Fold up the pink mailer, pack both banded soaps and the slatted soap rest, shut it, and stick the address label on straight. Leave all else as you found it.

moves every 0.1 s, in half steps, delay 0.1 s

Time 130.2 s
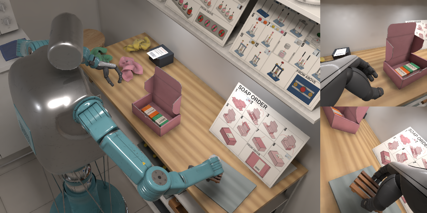C546 R563821462500600499538501592053t515512624i521580625m504580625e502749400 L450808590537579451420500440029t515475625i521431625m504431625e340765602

R444464569497510507500
R436488579498512509500
R434498584498512509500
R434500584499512506500
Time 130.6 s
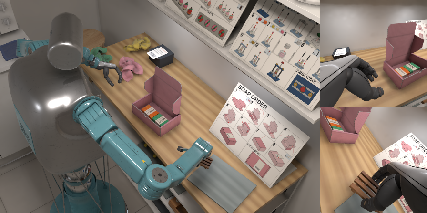C546 R550817478495600497546505589053t515512624i521580625m504580625e503749401 L450808590537579451420500440029t515475625i521431625m504431625e340765602

R433498582502512501500
R433500580506512499500e506534523
R431500580511514493500
R431500580515514486500
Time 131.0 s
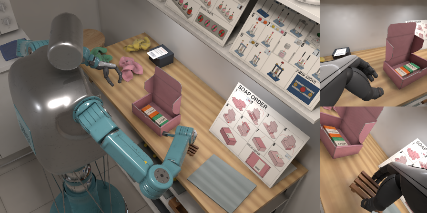C546 R536817495496600501554501584053t515512624i521580625m504580625e504757406 L450808590537579451420500440029t515475625i521431625m504431625e340765602

R431500580518512481500
R431500580520512481500
R430500578519512483500
R430500578517512484500
